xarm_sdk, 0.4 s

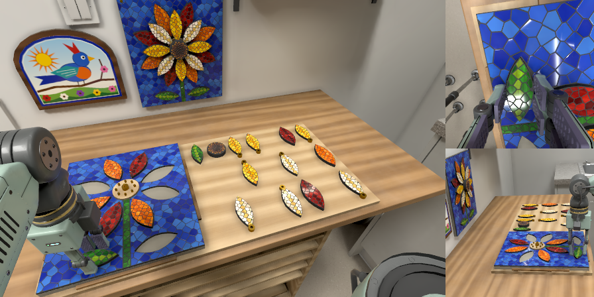R 515 346 48, 1 -1 -100, 99 -14 1, 33. Base. Camera 243 180 485, 72 -24 -65, -31 -95 1
arm.set_servo_cartesian([515.4, 346.2, 48.2, 179.4, 0.2, 81.9])
arm.set_gripper_position(230)
base.move(0.0, 0.0, 0.0)

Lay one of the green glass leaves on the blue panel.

arm.set_servo_cartesian([515.6, 346.2, 48.2, 179.4, 0.2, 81.9])
arm.set_gripper_position(302)
base.move(-0.1, 0.0, 0.0)
